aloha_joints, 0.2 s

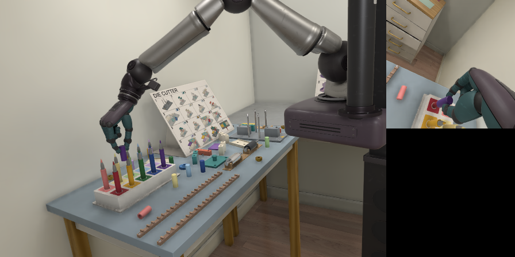R joints -54 53 -13 68 55 46 -83, 429 539 181, 1 0 -100, -12 99 0, 4, tips 15 32 124, 16 58 125, 6 44 64, -10 41 57, -22 41 51. Torso joints 735. Base. Camera -357 853 420, 78 -58 -25, -61 -78 -11
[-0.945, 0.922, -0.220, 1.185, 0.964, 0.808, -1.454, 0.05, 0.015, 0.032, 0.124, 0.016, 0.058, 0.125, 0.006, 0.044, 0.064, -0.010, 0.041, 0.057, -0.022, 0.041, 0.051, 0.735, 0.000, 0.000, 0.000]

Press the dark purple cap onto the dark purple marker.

[-0.846, 0.841, -0.226, 1.267, 0.961, 0.889, -1.548, 0.00, 0.017, 0.043, 0.120, 0.017, 0.048, 0.122, 0.006, 0.045, 0.062, -0.010, 0.042, 0.056, -0.022, 0.042, 0.051, 0.735, 0.000, 0.000, 0.000]
